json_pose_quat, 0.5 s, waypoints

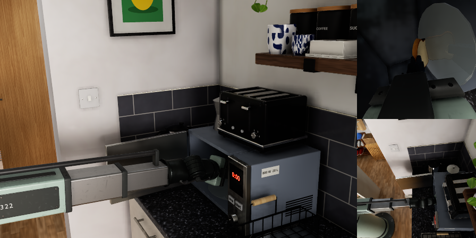R 264 -913 93, 41 -84 -36, -16 33 -93, 3. Camera -796 -386 599, 93 -29 -25, -30 -95 -3
{"arm": {"position": [0.264, -0.913, 0.093], "rotation": [0.125, -0.185, 0.804, -0.550], "gripper": 0.003}}

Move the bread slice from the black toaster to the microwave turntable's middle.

{"arm": {"position": [0.256, -0.899, 0.060], "rotation": [0.102, -0.194, 0.863, -0.455], "gripper": 0.005}}
